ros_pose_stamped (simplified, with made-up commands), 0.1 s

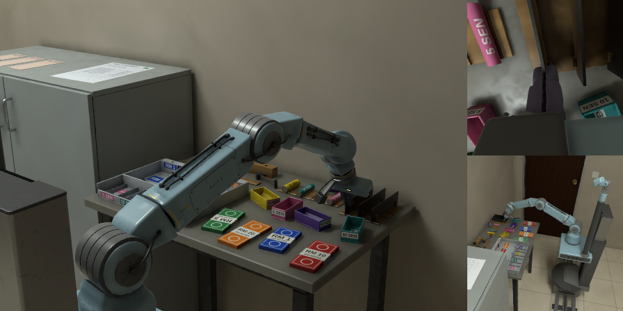R 819 -81 43, 41 0 -91, 0 -100 0, 1. Base. Camera -617 -851 724, 73 60 -32, 63 -78 -1
pose: {position: {x: 0.8191, y: -0.0812, z: 0.0428}, orientation: {x: -0.978, y: -0.001, z: -0.208, w: 0.002}}
gripper: {position: 0.0015}
base: {forward: 0.0000, left: 0.0000, turn_left: 0.000}

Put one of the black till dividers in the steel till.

pose: {position: {x: 0.8191, y: -0.0812, z: 0.0458}, orientation: {x: -0.978, y: -0.001, z: -0.208, w: 0.002}}
gripper: {position: 0.0000}
base: {forward: -0.0001, left: 0.0002, turn_left: 0.000}
